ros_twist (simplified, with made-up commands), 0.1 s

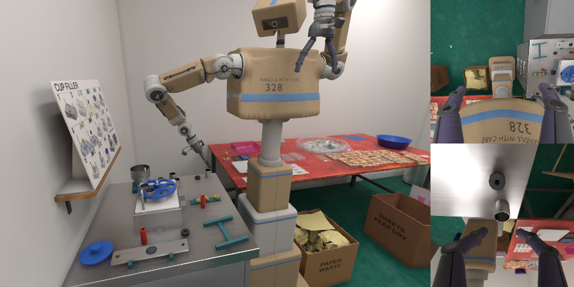R -117 -315 956, 0 50 -87, -100 0 0, 50, tips 0 -34 146, 0 33 147. L 283 -16 1440, 0 0 -100, 0 -100 0, 126, tips 0 75 146, 0 -74 147. Base. Camera 941 -549 1409, -92 24 -30, 25 97 0

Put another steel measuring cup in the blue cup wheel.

right_twist: {linear: {x: 0.008, y: 0.006, z: -0.042}, angular: {x: 0.00, y: 0.00, z: 0.00}}
right_gripper: {position: 0.050}
right_thumb: {thumb_x: 0.000, thumb_y: 0.000, thumb_z: 0.000}
right_index: {index_x: 0.000, index_y: 0.000, index_z: 0.000}
left_twist: {linear: {x: 0.000, y: 0.000, z: 0.000}, angular: {x: 0.00, y: 0.00, z: 0.00}}
left_gripper: {position: 0.126}
left_thumb: {thumb_x: 0.000, thumb_y: 0.000, thumb_z: 0.000}
left_index: {index_x: 0.000, index_y: 0.000, index_z: 0.000}
cmd_vel: {linear: {x: 0.000, y: 0.000}, angular: {z: 0.00}}
